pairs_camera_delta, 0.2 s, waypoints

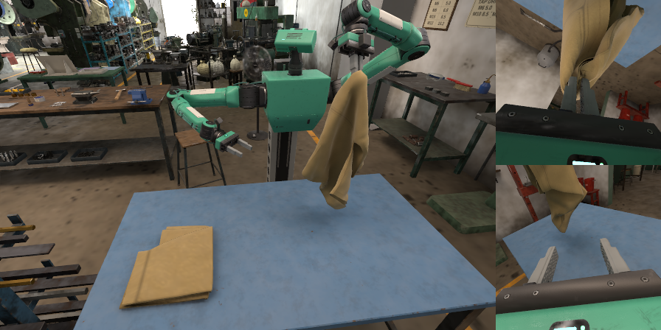R -14 -62 1061, 81 46 -35, -56 45 -70, 65. L 350 -290 788, -2 100 -7, 92 4 39, 7. Base. Camera 1564, -1 -84 -54

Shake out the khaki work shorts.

R: position x=+12 y=+6 z=-5 rotation rx=-0.6 ry=+1.8 rz=+0.0 | L: position x=-6 y=+6 z=-6 rotation rx=+0.8 ry=-7.4 rz=+0.5 grip=-1 | base forward=+0 left=+0 turn_left=+0.0
